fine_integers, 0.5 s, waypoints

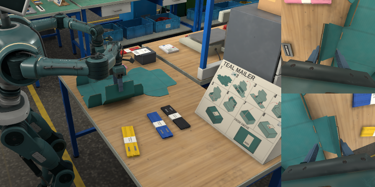R 474 -158 110, 0 -16 -99, 0 -99 16, 65. L 470 169 112, 1 15 -99, 0 -99 -15, 50. Base. Camera 83 -1348 849, 34 78 -53, 91 -41 -1
47423,-15772,10979,29790,26,-75,6526,46991,16918,11232,-29946,-41,-137,4977,0,0,0

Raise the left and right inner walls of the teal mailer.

47466,-16584,12366,30269,164,-101,7476,46894,17608,12665,-30479,-108,-66,4969,-8,-1,-1
